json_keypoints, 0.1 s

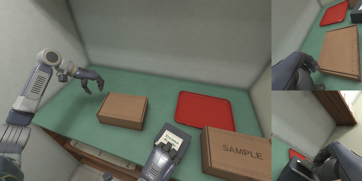R 374 -16 940, 73 -20 -66, 63 -17 75, 0, tips 15 42 123, 21 53 125, 5 53 124, -12 50 121, -27 52 109. L 520 376 981, -1 0 -100, -75 66 1, 37, tips 15 -21 125, 21 -73 125, 4 -73 125, -12 -73 122, -27 -75 109. Base. Camera 179 -17 1411, 65 31 -69, 38 -92 -6
{"right": {"points": [286.6, 8.2, 1018.9, 367.5, -14.1, 932.5, 380.2, -17.6, 947.6], "thumb": [15.5, 41.7, 123.2], "index": [20.9, 53.2, 124.6], "middle": [4.6, 53.3, 124.3], "ring": [-12.3, 49.5, 120.6], "little": [-27.5, 52.1, 108.9]}, "left": {"points": [520.3, 375.3, 1100.7, 498.5, 394.4, 980.8, 540.8, 356.8, 980.5], "thumb": [15.0, -21.1, 124.7], "index": [21.0, -72.6, 125.5], "middle": [4.1, -72.8, 125.5], "ring": [-12.2, -73.1, 121.7], "little": [-27.2, -74.7, 109.2]}, "base": [0.0, 0.0, 0.000]}

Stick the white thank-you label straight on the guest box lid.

{"right": {"points": [295.9, 17.3, 1062.4, 373.8, -2.6, 972.8, 387.2, -5.9, 987.4], "thumb": [16.4, 48.4, 120.5], "index": [20.7, 48.5, 122.7], "middle": [4.6, 50.8, 123.3], "ring": [-12.0, 49.5, 120.8], "little": [-27.5, 52.4, 108.7]}, "left": {"points": [520.0, 375.4, 1100.8, 498.2, 394.4, 980.9, 540.5, 356.8, 980.7], "thumb": [14.9, -20.6, 124.8], "index": [21.0, -72.7, 125.5], "middle": [4.1, -73.0, 125.5], "ring": [-12.3, -72.8, 121.7], "little": [-27.4, -75.5, 109.1]}, "base": [0.0, 0.1, 0.000]}
